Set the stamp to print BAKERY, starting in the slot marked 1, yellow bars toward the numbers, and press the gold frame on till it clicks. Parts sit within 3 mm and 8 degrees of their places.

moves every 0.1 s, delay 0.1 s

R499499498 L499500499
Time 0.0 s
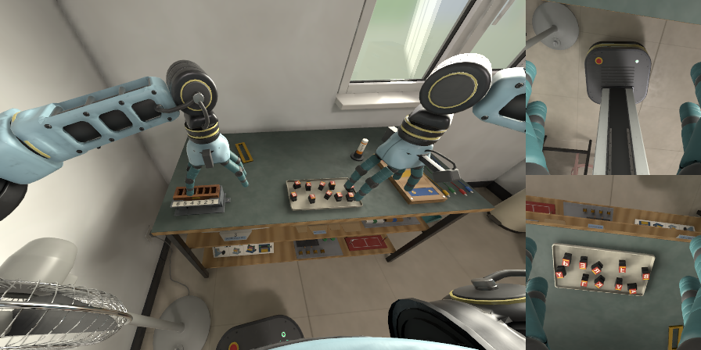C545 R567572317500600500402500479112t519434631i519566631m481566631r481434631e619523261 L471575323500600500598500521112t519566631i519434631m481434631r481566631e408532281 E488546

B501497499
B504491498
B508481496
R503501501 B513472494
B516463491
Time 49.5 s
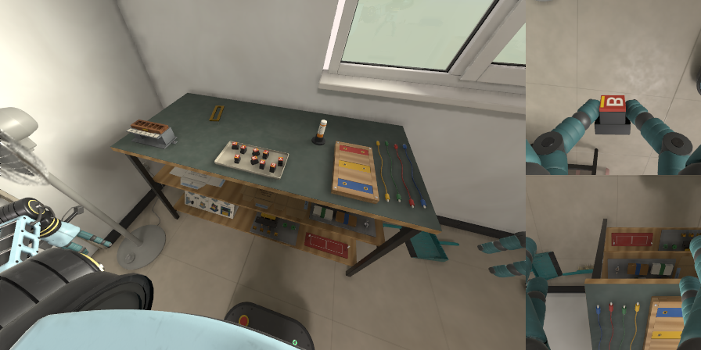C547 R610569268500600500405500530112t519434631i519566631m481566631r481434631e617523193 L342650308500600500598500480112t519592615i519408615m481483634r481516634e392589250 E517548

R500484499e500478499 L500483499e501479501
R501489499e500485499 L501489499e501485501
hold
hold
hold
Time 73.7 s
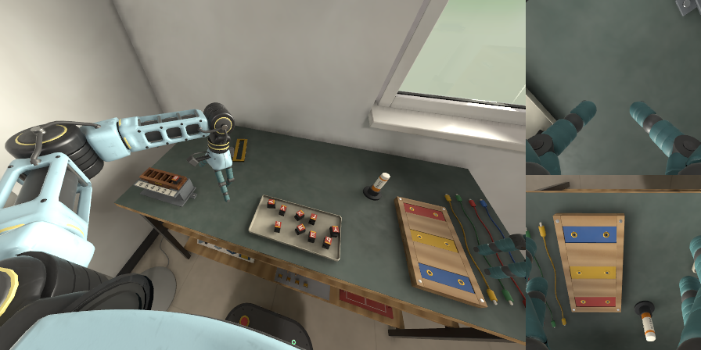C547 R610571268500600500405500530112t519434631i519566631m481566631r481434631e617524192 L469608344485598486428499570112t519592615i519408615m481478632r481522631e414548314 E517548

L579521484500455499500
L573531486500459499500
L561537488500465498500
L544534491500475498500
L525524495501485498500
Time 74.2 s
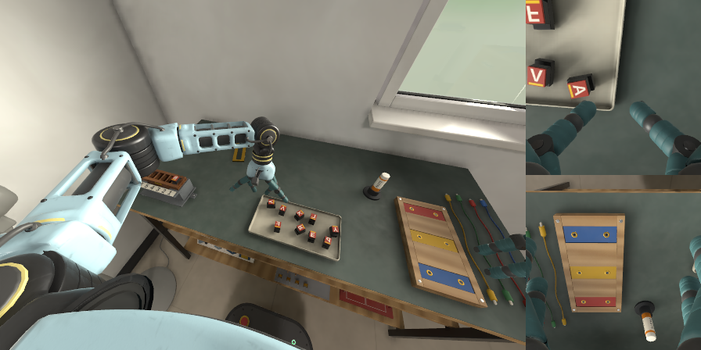C547 R610572268500600500405500530112t519434631i519566631m481566631r481434631e617524192 L503621338496598479401498511112t519592615i519408615m481478632r481522631e435556320 E517548

L511513498501493498500
L503506499
hold
hold
hold
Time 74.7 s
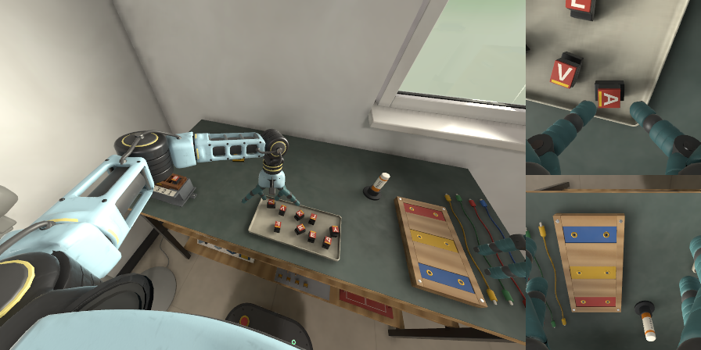C547 R610571268500600500405500530112t519434631i519566631m481566631r481434631e617524192 L506624337499598479400500505112t519592615i519408615m481478632r481522631e437558320 E517548

hold
hold
L498499500
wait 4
L500500499
L501503497500499500500
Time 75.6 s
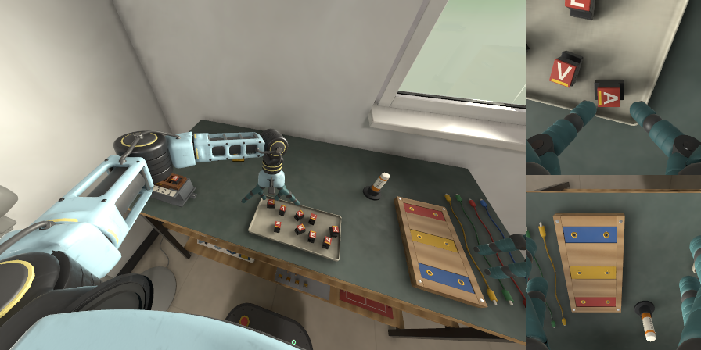C547 R610571268500600500405500530112t519434631i519566631m481566631r481434631e617524192 L506624337499598479400500505112t519592615i519408615m481478632r481522631e437558320 E517548

L502506496
L501511496
L500514497
L500512498
L499508499
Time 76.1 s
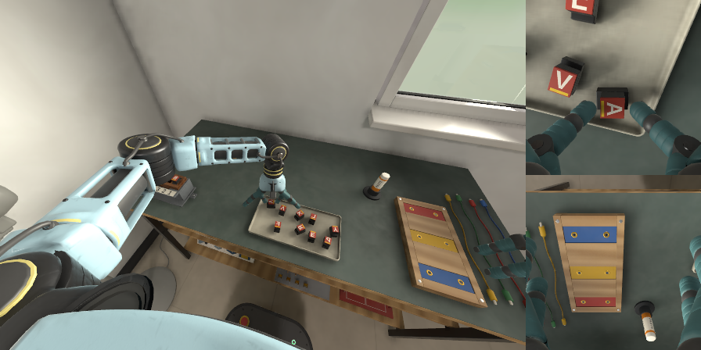C547 R610571268500600500405500530112t519434631i519566631m481566631r481434631e617524192 L507629336499598479400500504112t519592615i519408615m481478632r481522631e438560320 E517548

hold
hold
L499500499
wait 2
Lm500510501r500491501
hold
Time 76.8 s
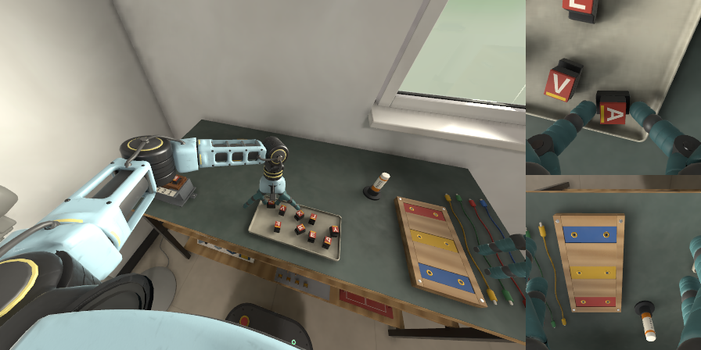C547 R610571268500600500405500530112t519434631i519566631m481566631r481434631e617524192 L507630336499598479400500504112t519592615i519408615m481479632r481521631e438560320 E517548

Lm500511500r500490500
Lm500513498r500488499
Lm500515496r500487498
Lr500487497
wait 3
L499496500
L498490500
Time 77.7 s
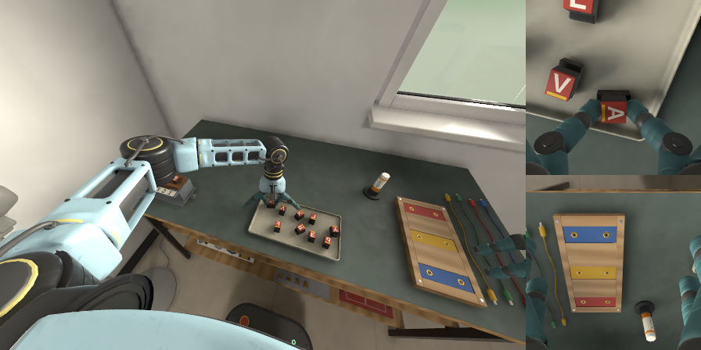C547 R610572268500600500405500530112t519434631i519566631m481566631r481434631e617524192 L507629336499598479400500504112t519592615i519408615m481484634r481517634e438560320 E517548

L497476500500501500500e497487502
L492462500500504500500e491479502
L478451503500511500500
L462448506500519500500
L444453510500528500500
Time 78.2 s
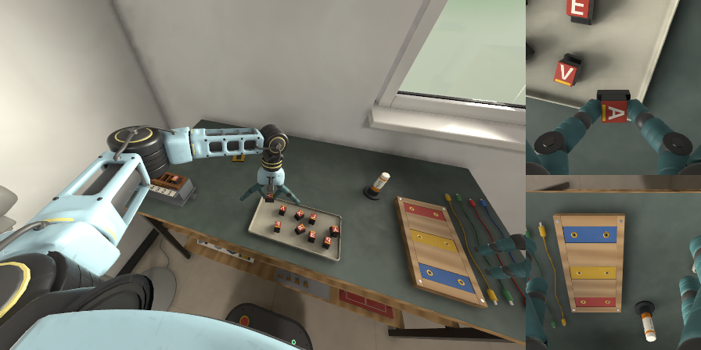C547 R610571268500600500405500530112t519434631i519566631m481566631r481434631e617524192 L502615337498598480401500512112t519592615i519408615m481484634r481517634e431551320 E517548

L430463513500536500500
L421477515499541501500
L418489516499542501500
L418496517499543502500
L418499518500543502500
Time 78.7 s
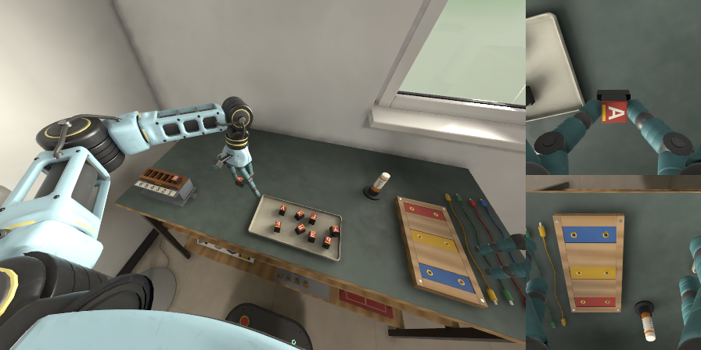C547 R610571268500600500405500530112t519434631i519566631m481566631r481434631e617524192 L467603344487598485428501569112t519592615i519408615m481484634r481517634e409546312 E517548

L418499518500543502500
L419500518500543501500
L420500519500543501500
L421500519500543501500
L425500518501541502500
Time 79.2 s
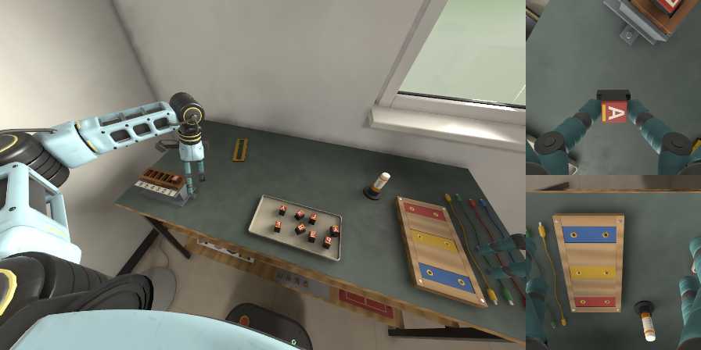C547 R610571268500600500405500530112t519434631i519566631m481566631r481434631e617524192 L435603353481598496480500598112t519592615i519408615m481484634r481517634e392547297 E517548

L431500516501538502500
L445501513501531501500
L460503509500522501500
L478509505500512501500
L490515502501505501500
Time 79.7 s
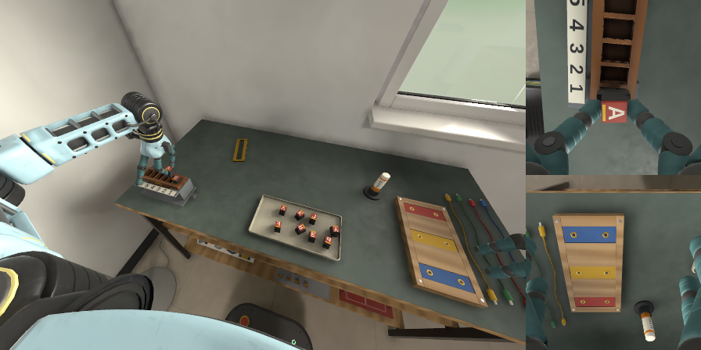C547 R610571268500600500405500530112t519434631i519566631m481566631r481434631e617524192 L410604359481598505528500596112t519592615i519408615m481484634r481517634e386547288 E517548

L497515500501502501500
L499512499
hold
hold
hold
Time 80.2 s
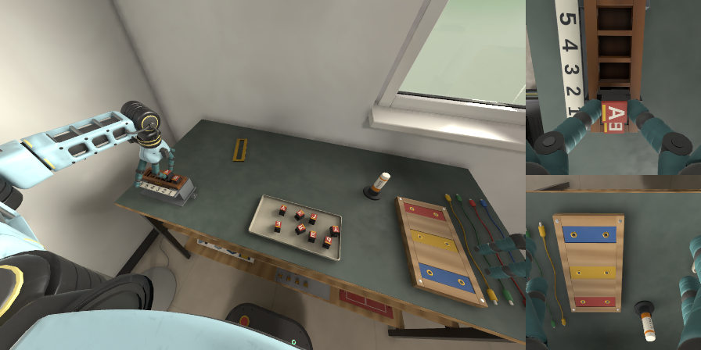C547 R610571268500600500405500530112t519434631i519566631m481566631r481434631e617524192 L408609360480598506531500595112t519592615i519408615m481484634r481517634e386548288 E517548

hold
hold
hold
L501499498
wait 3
L500500500
L500501500
L500503501
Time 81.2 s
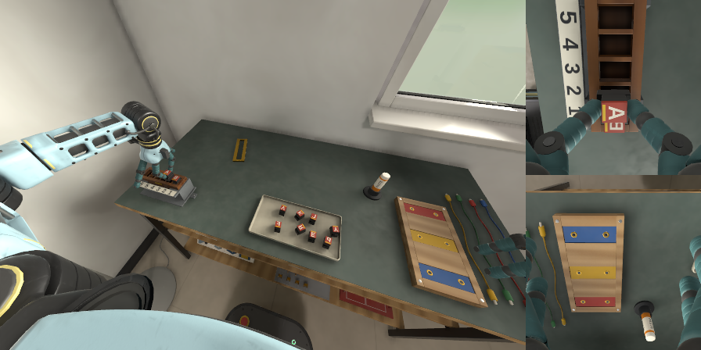C547 R610571268500600500405500530112t519434631i519566631m481566631r481434631e617524192 L408609360480598507531500595112t519592615i519408615m481484634r481517634e386548288 E517548

L500504500
L500505500
L500505499
L500506499
L500506499
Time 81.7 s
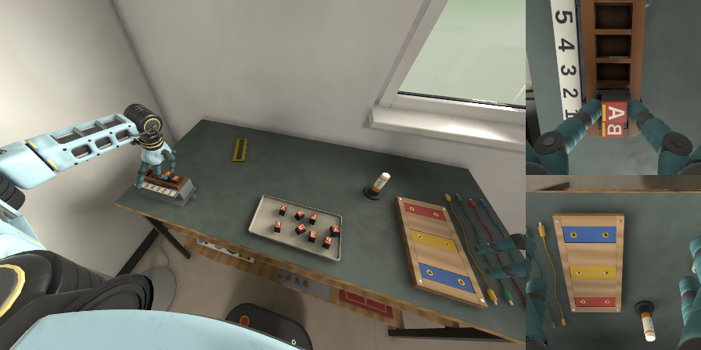C547 R610571268500600500405500530112t519434631i519566631m481566631r481434631e617524192 L408612360480598506531500595112t519592615i519408615m481484634r481517634e386548288 E517548

L500506499
L500506499
L500506499
L500504499
L500502499
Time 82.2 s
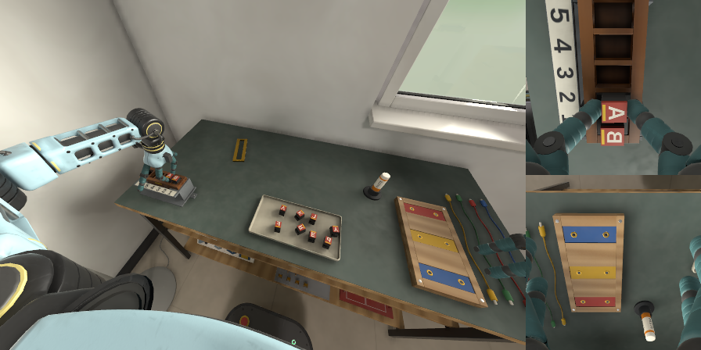C547 R610571268500600500405500530112t519434631i519566631m481566631r481434631e617524192 L408614360480598507531500595112t519592615i519408615m481484634r481517634e386549288 E517548

hold
hold
Lm500493500r500504500
Lm500489500r500507500
Lm500489500r500510500
Lm500489500r500511501
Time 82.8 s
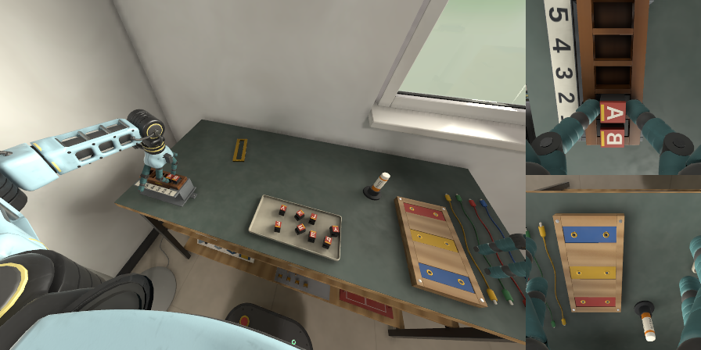C547 R610571268500600500405500530112t519434631i519566631m481566631r481434631e617524192 L408614360480598507531500595112t519592615i519408615m481478634r481520634e386549289 E517548

Lm500494500
Lm500501500r500504501
Lm500507500r500499502
Lm500508500r500494502
Lr500491501
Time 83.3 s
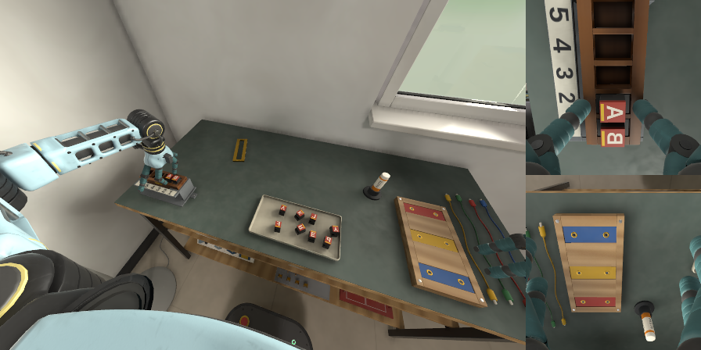C547 R610571268500600500405500530112t519434631i519566631m481566631r481434631e617524193 L408614360480598507531500595112t519592615i519408615m481475634r481524635e386549289 E517548

Lr500488499
Lr500486497
Lr500488496
Lr500496497
Lm500501500r500503498
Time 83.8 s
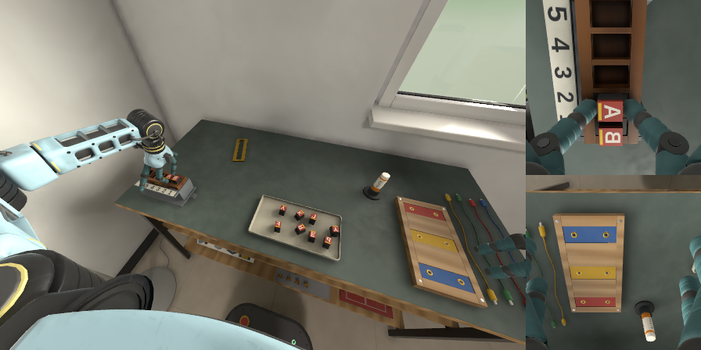C547 R610571268500600500405500530112t519434631i519566631m481566631r481434631e617524192 L409614360480598507531499595112t519592615i519408615m481479634r481514634e386549288 E517548

Lm500502501r500508499
Lm500499501r500509499
Lm500497500r500509500
Lm500494500r500503501
Lm500492499r500500501
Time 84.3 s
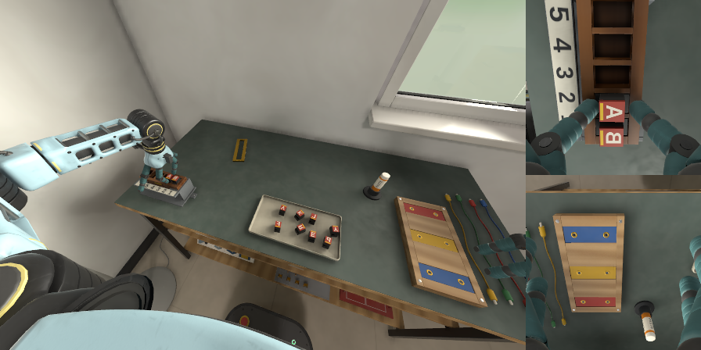C547 R610571268500600500405500530112t519434631i519566631m481566631r481434631e617524192 L408614360480598506531500595112t519592615i519408615m481480634r481524633e386549289 E517548

Lm500491500
Lm500492500r500498500
Lm500496501r500498500
Lm500502501r500496500
Lm500505500r500495500
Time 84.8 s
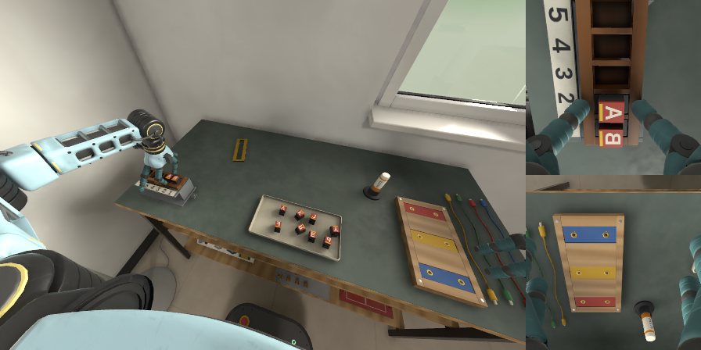C547 R610571268500600500405500530112t519434631i519566631m481566631r481434631e617524192 L408615360480598507531500595112t519592615i519408615m481471634r481524634e386549289 E517548

Lm500506500r500493500
Lm500505500r500492499
Lm500509499
Lm500513498r500491498
Lm500517497r500490497
Lm500519496r500491497
L500496500m500518495r500494497
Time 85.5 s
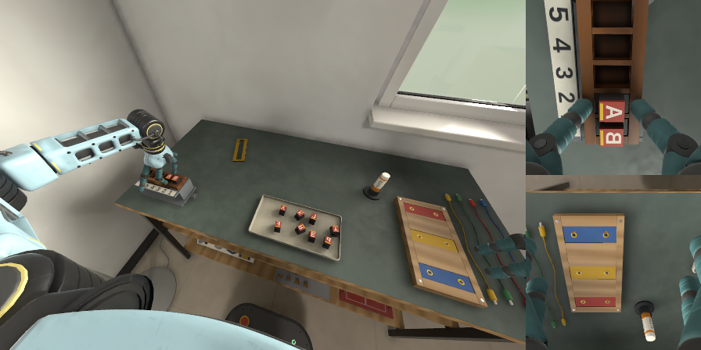C547 R610571268500600500405500530112t519434631i519566631m481566631r481434631e617524193 L408615360480598506531500595112t519592615i519408615m481476635r481518633e386549289 E517548

L501491501500500500500r500499498
L504484501500502500500m500515496r500503500
L505486500500503500500m500513496r500505501
Lm500511496r500504501
L501496499m500499499r500502501
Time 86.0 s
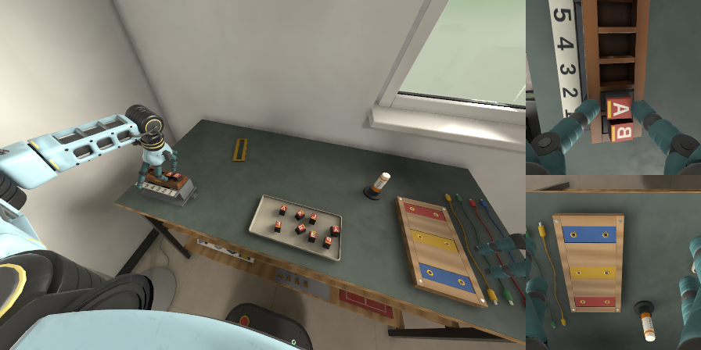C547 R610571268500600500405500530112t519434631i519566631m481566631r481434631e617524192 L410610360480598506533501594112t519592615i519408615m481487632r481523633e386548288 E517548

Lm500490500r500500499
Lm500489501
Lm500495500r500500498
Lm500496500r500499499
Lr500499499
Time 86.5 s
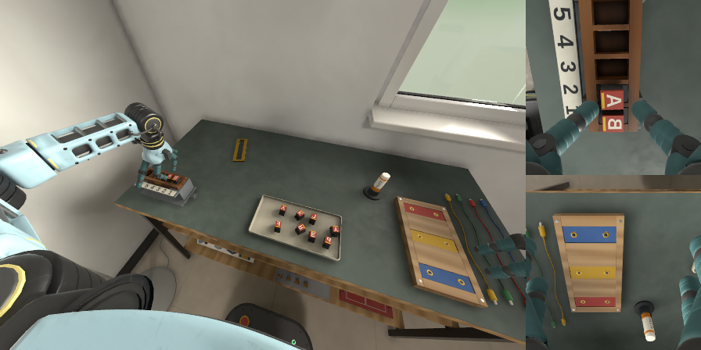C547 R610571268500600500405500530112t519434631i519566631m481566631r481434631e617524192 L409610360480598506533501594112t519592615i519408615m481478632r481523632e386548288 E517548

hold
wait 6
L502497499500502500500
L506494498501505500500
L517492496501515500500
L529492495500525500500
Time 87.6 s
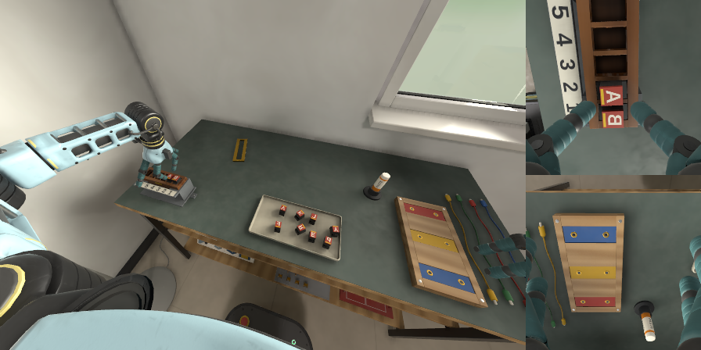C547 R610571268500600500405500530112t519434631i519566631m481566631r481434631e617524192 L412608359480598509540500592112t519592615i519408615m481477632r481523631e386548288 E517548

L543495493500536500500
L553497492500544499500
L559499490500549499500
L562500488500551499500
L563500487500552500500
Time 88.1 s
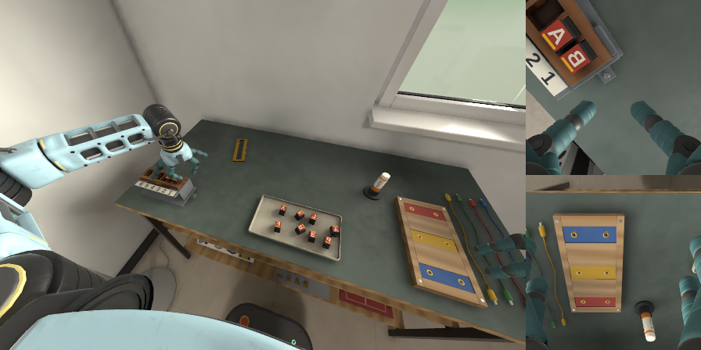C547 R610571268500600500405500530112t519434631i519566631m481566631r481434631e617524192 L438607356491598520592500539112t519592615i519408615m481477632r481523631e388548291 E517548

L564500486500552500500
L563499486499552499500e516499521
L563500485499552499500
L563499483500552499500
L563500482500552499500
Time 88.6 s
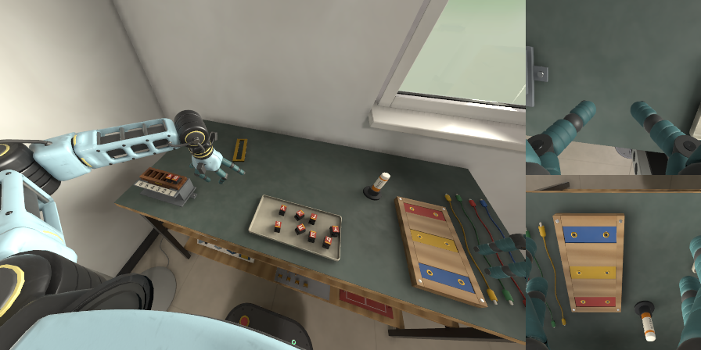C547 R610571268500600500405500530112t519434631i519566631m481566631r481434631e617524192 L464607350506598520595501467112t519592615i519408615m481477632r481523631e395549300 E517548

L562499481500552499500
L562500481500552499500
L561500480499551499500
L560500479499551499500e539499525
L559499478500552499500e542500523
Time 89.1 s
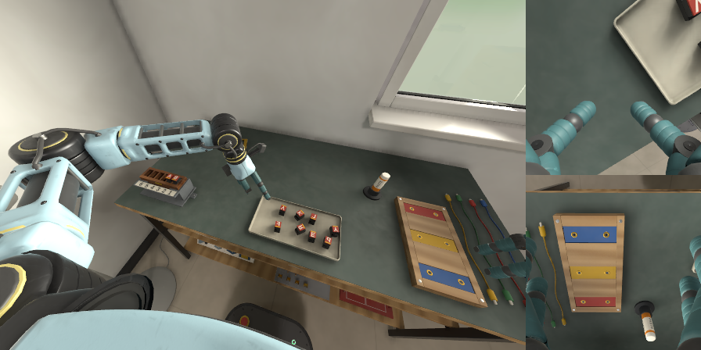C547 R610571268500600500405500530112t519434631i519566631m481566631r481434631e617524192 L493607342518598508541500409112t519592615i519408615m481477632r481523631e410550312 E517548

L558499478500552499500e546502521
L556500478500552499500e552505519
L555503479500551499500e555504516
L553512479500551499500
L551522480500549499500
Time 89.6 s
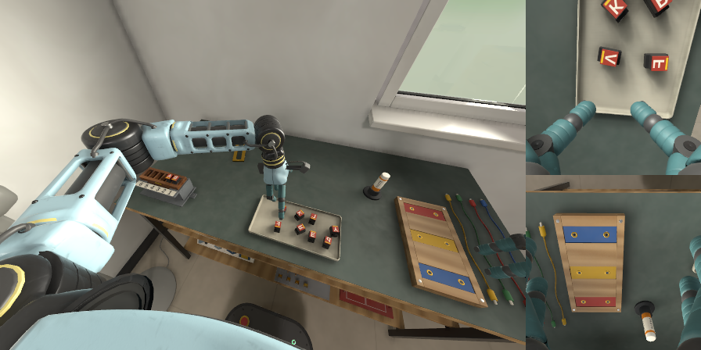C547 R610571268500600500405500530112t519434631i519566631m481566631r481434631e617524192 L518608332519598492462500408112t519592615i519408615m481477632r481523631e433551320 E517548

L544533482500544499500
L535537485501536499500
L522531490501524499500
L511521495501513499500
L503510498
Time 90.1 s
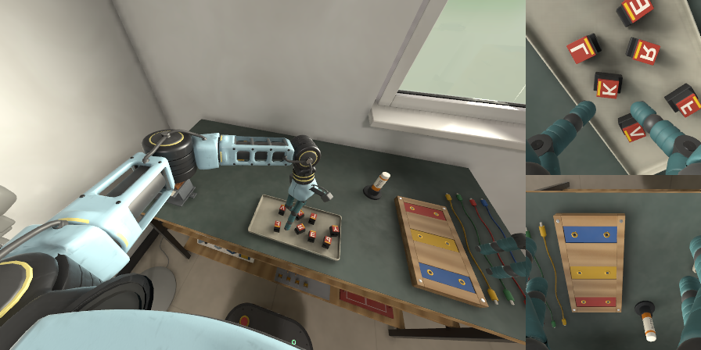C547 R609571268500600500405500530112t519434631i519566631m481566631r481434631e617524192 L533622326513598484422500438112t519592615i519408615m481477632r481523631e451558320 E517548

L500504499
hold
hold
hold
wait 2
L497499500
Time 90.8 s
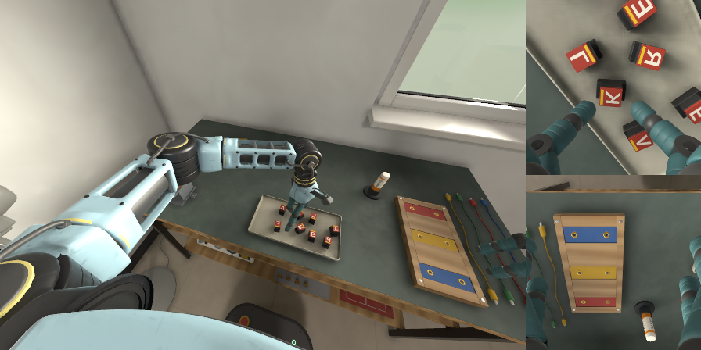C547 R609571268500600500405500530112t519434631i519566631m481566631r481434631e617524192 L533623326513598484421500439112t519592615i519408615m481477632r481523631e452558320 E517548

hold
hold
hold
L500500499
hold
L502503499
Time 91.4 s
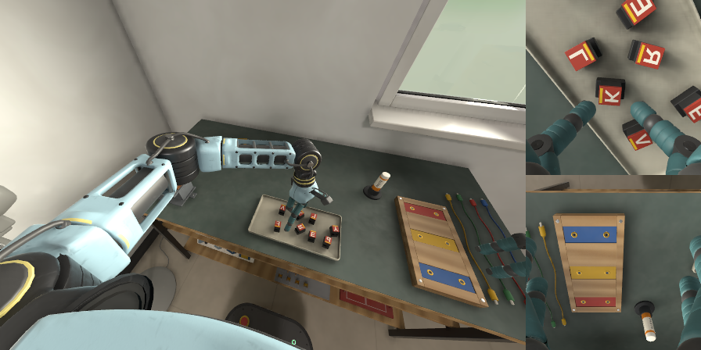C547 R609571268500600500405500530112t519434631i519566631m481566631r481434631e617524192 L533623326513598484421500439112t519592615i519408615m481477632r481523631e452558320 E517548

L503507498500499500500
L503512498
L502515498
L500513499
L499509499
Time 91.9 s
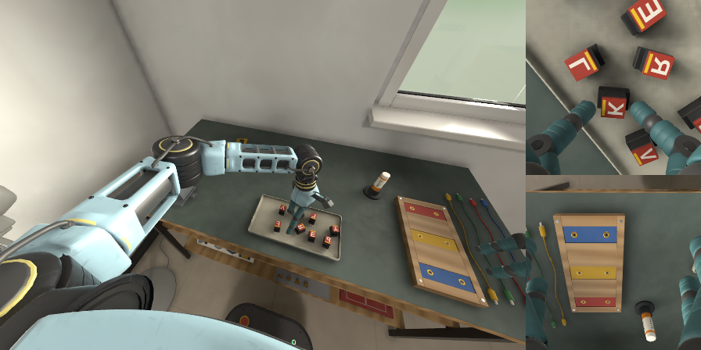C547 R609571268500600500405500530112t519434631i519566631m481566631r481434631e617524192 L535628326513598484422500438112t519592615i519408615m481477632r481523631e454561319 E517548

hold
hold
hold
Lm500508500r500493500
Lm500510501r500491501
Lm500510500r500490501
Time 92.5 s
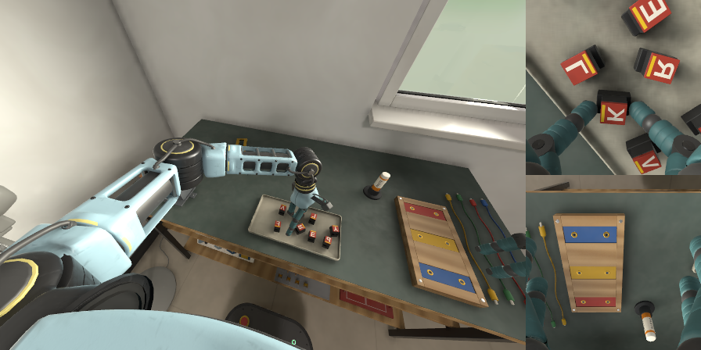C547 R609571268500600500405500530112t519434631i519566631m481566631r481434631e617524192 L535629326513598484422500438112t519592615i519408615m481482632r481518632e454561319 E517548

Lm500511499r500490500
Lm500513498r500489499
Lm500513497r500487497
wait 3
L499496499
L499490500499499500500
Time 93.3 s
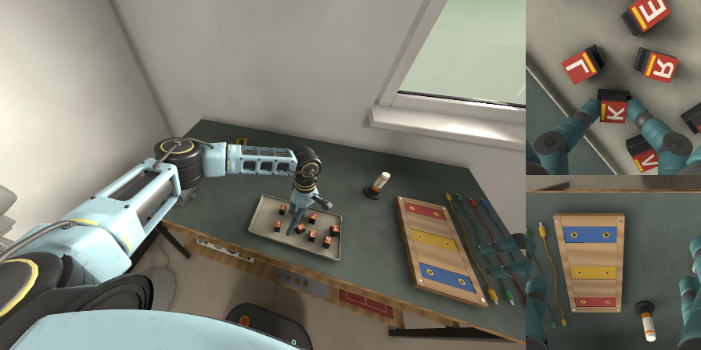C547 R609571268500600500405500530112t519434631i519566631m481566631r481434631e617524192 L535629326513598484422500438112t519592615i519408615m481484634r481517634e454561319 E517548

L497475501499498500500
L494460502500495500500
L484449504500486500500
L474446508500476500500
L460454513500465500500
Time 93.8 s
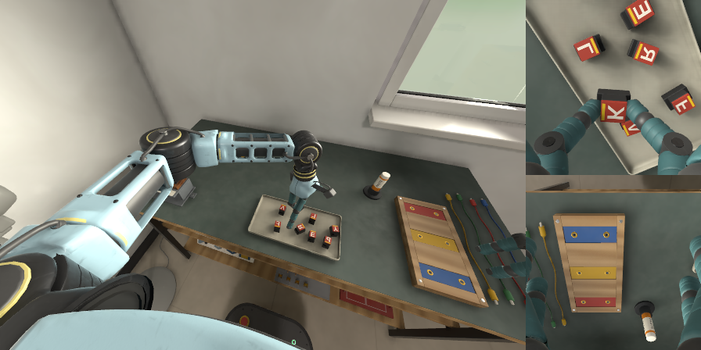C547 R609571268500600500405500530112t519434631i519566631m481566631r481434631e617524192 L529609328516598487436500423112t519592615i519408615m481484634r481517634e446553321 E517548

L451465517500457501500
L445479519499452501500
L443490520499450500500
L441497520500449500500
L440500520500449501500
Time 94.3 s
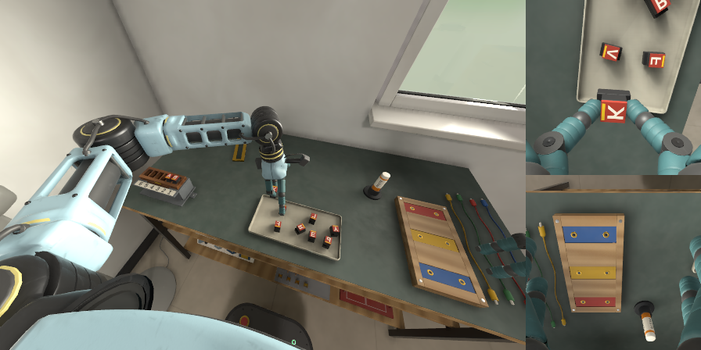C547 R610571268500600500405500530112t519434631i519566631m481566631r481434631e617524192 L504602337521598502507500400112t519592615i519408615m481484634r481517634e421548317 E517548

L439500520500449501500e455494479
L439500520500450501500
L438500519500450500500
L437501518500450501500
L436500517500449501500
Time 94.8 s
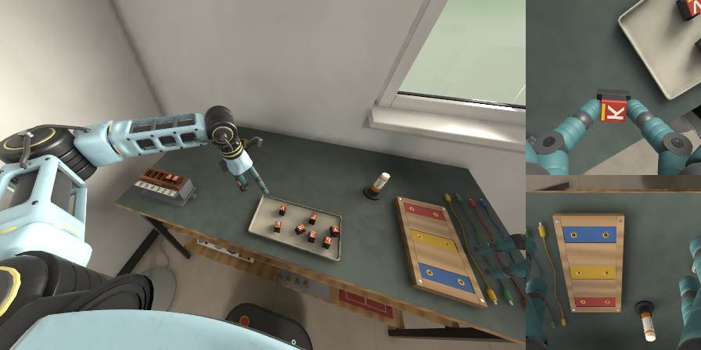C547 R610571268500600500405500530112t519434631i519566631m481566631r481434631e617524192 L477603346514598516576500435112t519592615i519408615m481484634r481517634e401548306 E517548

L436500517500449501500
L435500516500450501500
L435500515500450501500
L435499514500450501500
L435499513500449501500
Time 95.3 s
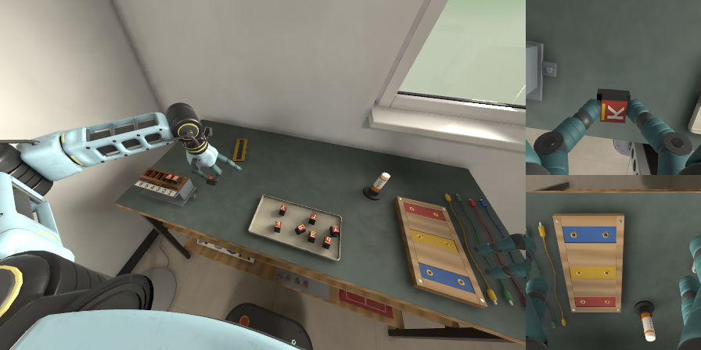C547 R610571268500600500405500530112t519434631i519566631m481566631r481434631e617524192 L450603353500598520600499501112t519592615i519408615m481484634r481517634e390548294 E517548

L435499512500449501500
L435500511500450501500
L436500510500450501500
L437500510500450501500
L440499508500451501500
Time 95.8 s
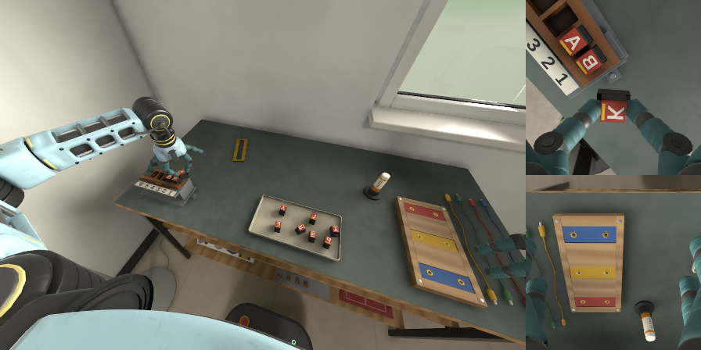C547 R610571268500600500405500530112t519434631i519566631m481566631r481434631e617524192 L421603358486598514569500572112t519592615i519408615m481484634r481517634e385547287 E517548

L444500507500454501500
L455501505500463501500
L468503503500474501500
L483509502500485501500
L492514500
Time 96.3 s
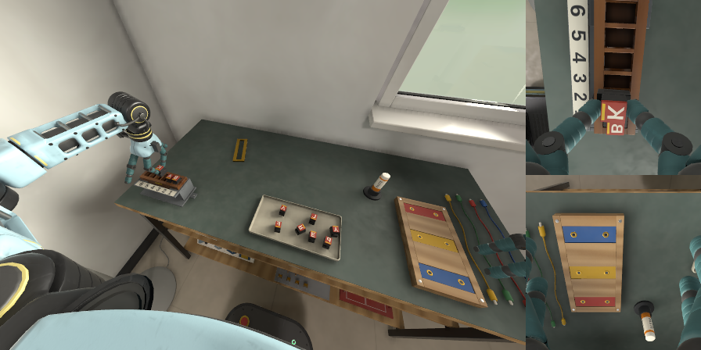C547 R610571268500600500405500530112t519434631i519566631m481566631r481434631e617524192 L402604360480598504523500597112t519592615i519408615m481484634r481517634e385548287 E517548

L498515500
L500511499
L501506499
hold
hold
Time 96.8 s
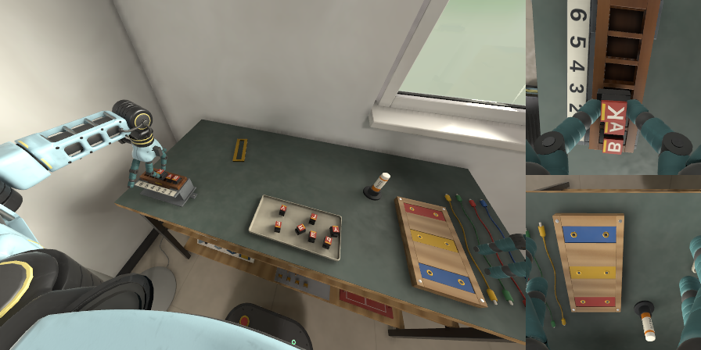C547 R610571268500600500405500530112t519434631i519566631m481566631r481434631e617524192 L401609360480598504522500598112t519592615i519408615m481484634r481517634e385548287 E517548

hold
hold
hold
hold
L501499499
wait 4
L501501501500501500500
L502502502500502500500
L502503503
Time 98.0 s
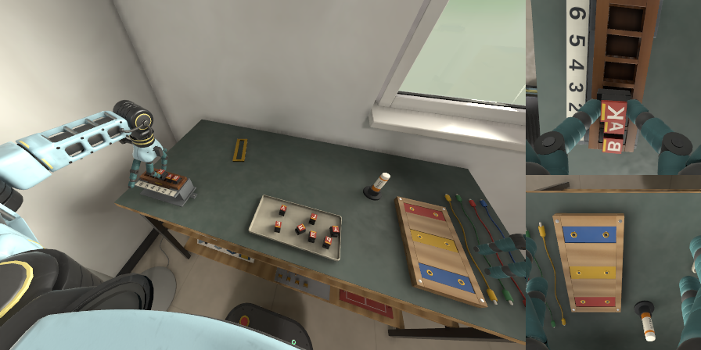C547 R610571268500600500405500530112t519434631i519566631m481566631r481434631e617524192 L402609361480598504523501597112t519592615i519408615m481484634r481517634e386549288 E517548

L501504501
L500505500
L500505499
L500506499
L500506499
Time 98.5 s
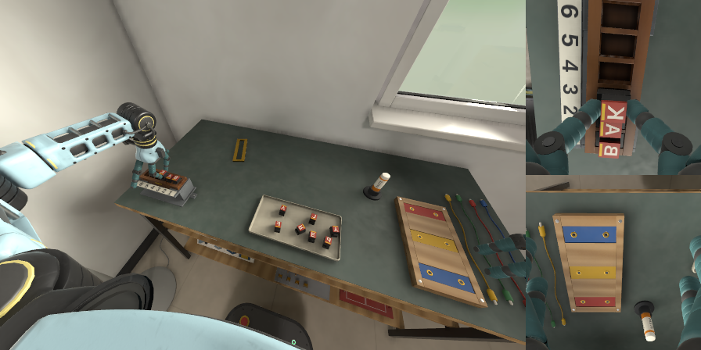C547 R610571268500600500405500530112t519434631i519566631m481566631r481434631e617524192 L402612362480598504524501597112t519592615i519408615m481484634r481517634e386549288 E517548

L500506499
L500505499
L500504499
hold
hold
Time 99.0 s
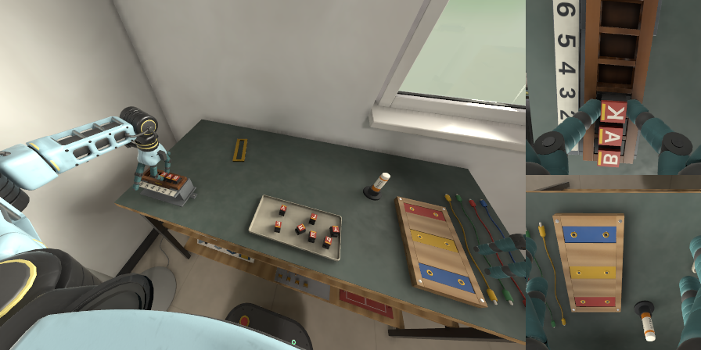C547 R610571268500600500405500530112t519434631i519566631m481566631r481434631e617524192 L402614361480598504524501597112t519592615i519408615m481484634r481517634e386549288 E517548

hold
Lm500494500r500504500
Lm500490500r500507500
Lm500489500r500509500
Lm500494499r500505499
